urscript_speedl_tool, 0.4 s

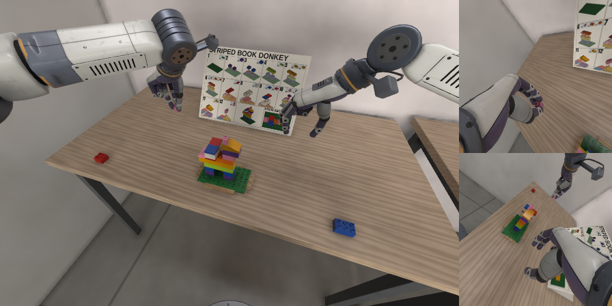R 183 298 375, -1 100 0, -95 -1 31, 51, tips 15 14 124, 24 79 125, 6 79 125, -10 40 66, -21 40 59. L -161 291 488, 0 100 1, 64 1 -77, 8, tips 15 -32 124, 24 -54 125, 6 -55 125, -10 -43 56, -22 -42 51. Base. Head -2 46. Camera 1246, 0 71 70, 100 0 0

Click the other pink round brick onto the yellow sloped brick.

speedl(in_tool([-0.015, -0.039, 0.054, 0.00, 0.00, 0.00]), a=5) # right
rq_move(120) # right
set_thumb([0.000, 0.000, 0.000]) # right
set_index([0.000, 0.000, 0.000]) # right
set_middle([0.000, 0.000, 0.000]) # right
set_ring([0.000, 0.000, 0.000]) # right
set_little([0.002, -0.001, 0.002]) # right
speedl(in_tool([0.083, 0.266, -0.044, 0.00, 0.00, -0.22]), a=5) # left
rq_move(255) # left
set_thumb([0.000, 0.000, 0.000]) # left
set_index([0.000, 0.000, 0.000]) # left
set_middle([0.000, 0.000, 0.000]) # left
set_ring([0.000, 0.000, 0.000]) # left
set_little([0.000, 0.000, 0.000]) # left
set_base([0.000, 0.000, 0.000])
set_head([0.00, 0.00])
